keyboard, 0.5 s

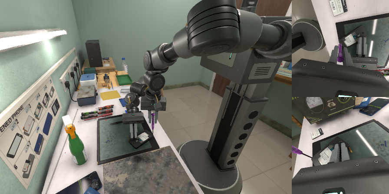R -61 492 492, 9 51 -85, -99 0 -11, 8. L 33 405 509, 0 100 0, -100 0 8, 16. Camera 521, 0 48 88, 100 0 0

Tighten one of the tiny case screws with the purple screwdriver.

L> a1 w5 e63 x16
